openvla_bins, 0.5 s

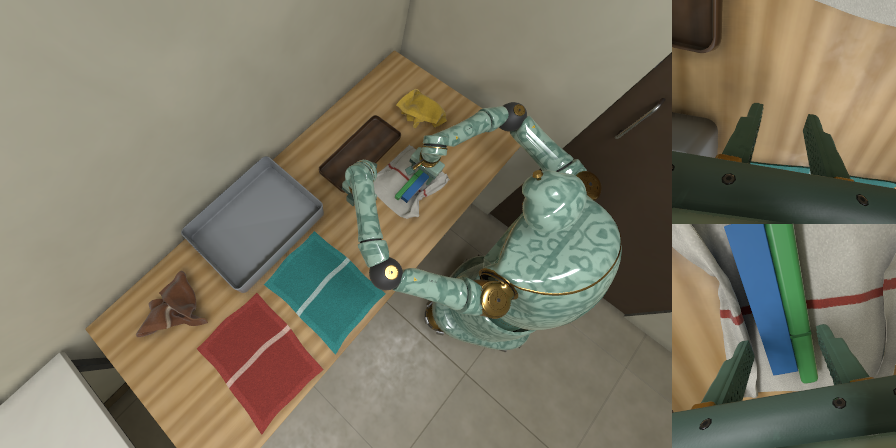R 319 -181 1252, 3 32 95, -75 -62 23, 63. L 77 -69 1164, 2 35 94, 72 65 -26, 41. Base. Camera 1180, -2 -33 -94

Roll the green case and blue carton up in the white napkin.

131 128 141 128 128 128 139 128 128 128 128 128 128 95 128 128 128
